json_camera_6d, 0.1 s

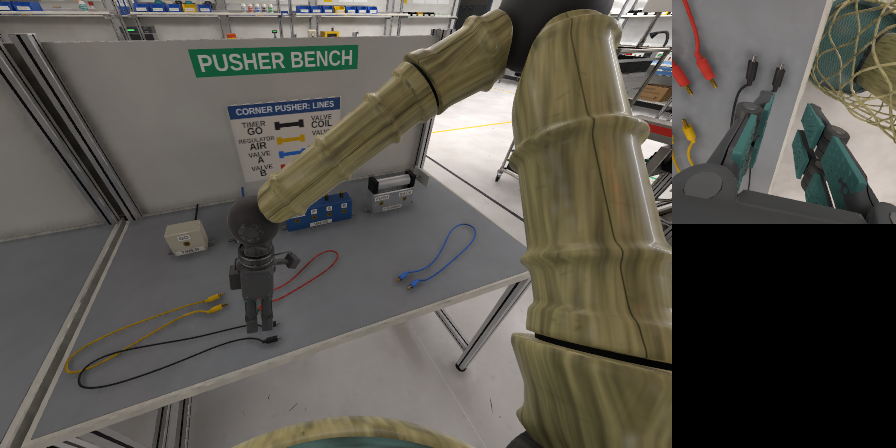R -163 196 539, -11 87 48, 27 49 -83, 31. Base. Camera 1426, 0 -78 -63
{"arm": {"position": [-0.163, 0.196, 0.539], "rotation": [0.958, -0.034, 0.285, 0.265, 0.487, -0.832], "gripper": 0.031}, "base": [0.000, 0.000, 0.000]}

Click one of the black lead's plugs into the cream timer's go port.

{"arm": {"position": [-0.171, 0.217, 0.550], "rotation": [0.968, -0.058, 0.242, 0.236, 0.527, -0.817], "gripper": 0.031}, "base": [0.000, 0.000, 0.001]}
